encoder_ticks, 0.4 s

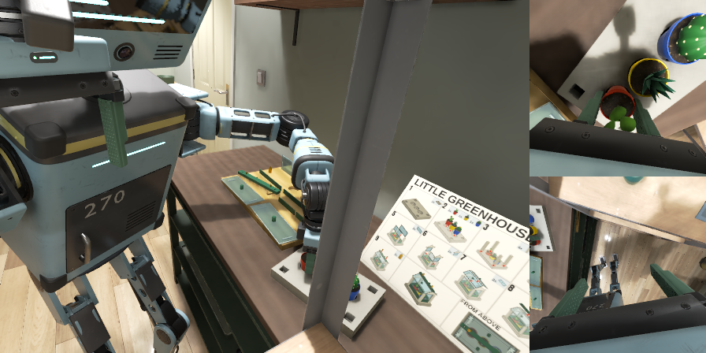R joints 153 46 -84 103 -51 115 -112, 367 -228 466, 0 0 -100, 0 -100 0, 110. L joints 108 48 -101 102 -97 76 71, 493 254 50, 1 0 -100, 27 -96 0, 51. Torso joints 443. Base. Camera 657 -350 600, -43 79 -44, 86 50 7
3791,2567,1089,3218,1464,3358,770,110,3272,2598,900,3211,944,2914,2855,51,443,0,0,2048

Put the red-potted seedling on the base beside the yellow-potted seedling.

3791,2567,1089,3218,1464,3358,770,110,3272,2598,900,3211,944,2914,2854,64,443,0,0,2048
